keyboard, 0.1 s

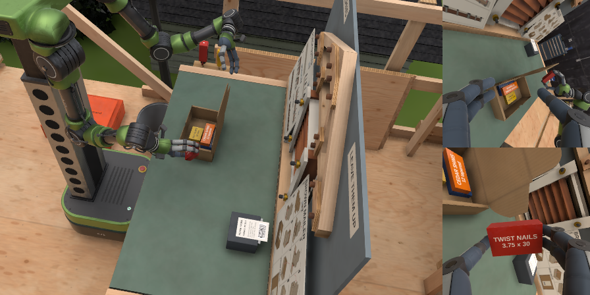R -35 1272 926, 92 37 13, 40 -88 -27, 75, tips 0 -47 146, 12 46 147, -12 45 147. L 109 1191 1304, 11 56 -83, -52 -68 -52, 69, tips 0 44 146, 12 -43 146, -12 -42 146. Base. Camera 1472, 5 80 60, 100 -6 0

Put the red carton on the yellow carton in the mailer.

R> a2 f3 w13 i5 e6 j3 x15
